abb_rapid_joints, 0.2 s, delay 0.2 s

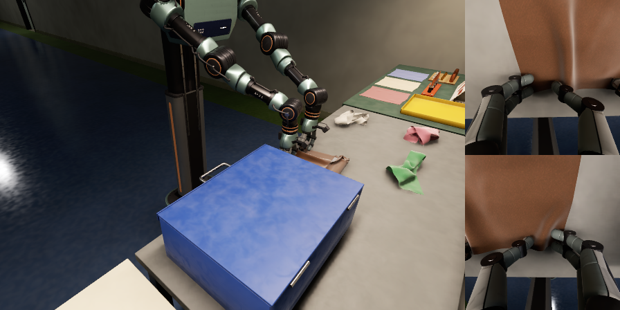R joints 47 -14 22 -8 -67 103, 609 -75 839, 4 5 -100, 1 -100 -5, 27, tips 0 -23 145, 12 21 146, -12 21 147. L joints 52 -13 12 -5 -65 103, 601 76 839, -1 -7 -100, 1 -100 7, 28, tips 0 23 145, 12 -22 147, -12 -22 146. Torso joints 848. Base. Camera 1047 -910 1458, -56 63 -54, 75 66 0
T_ROB_R: MoveAbsJ [47.0,-14.0,22.2,-7.9,-67.2,102.7], vmax, fine, tool0;
T_ROB_R: g_MoveTo 27.1;
T_ROB_R: Set_thumb [0.0,-22.7,145.4];
T_ROB_R: Set_index [11.5,21.4,146.4];
T_ROB_R: Set_middle [-11.5,21.5,146.7];
T_ROB_L: MoveAbsJ [52.4,-13.3,12.2,-4.6,-65.3,102.8], vmax, fine, tool0;
T_ROB_L: g_MoveTo 27.9;
T_ROB_L: Set_thumb [0.0,22.9,145.5];
T_ROB_L: Set_index [11.5,-21.8,146.5];
T_ROB_L: Set_middle [-11.5,-22.4,146.4];
Set_torso [848.4];
Set_base [0.0,0.0,0.0];

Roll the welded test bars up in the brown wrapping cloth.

T_ROB_R: MoveAbsJ [47.3,-13.8,21.4,-7.5,-66.7,102.6], vmax, fine, tool0;
T_ROB_R: g_MoveTo 17.5;
T_ROB_R: Set_thumb [0.0,-18.2,145.4];
T_ROB_R: Set_index [11.5,17.4,146.4];
T_ROB_R: Set_middle [-11.5,15.9,146.5];
T_ROB_L: MoveAbsJ [51.7,-13.4,13.3,-5.9,-65.7,103.3], vmax, fine, tool0;
T_ROB_L: g_MoveTo 28.2;
T_ROB_L: Set_thumb [0.0,23.1,145.5];
T_ROB_L: Set_index [11.5,-22.4,146.8];
T_ROB_L: Set_middle [-11.5,-22.3,147.0];
Set_base [-0.1,0.0,0.0];
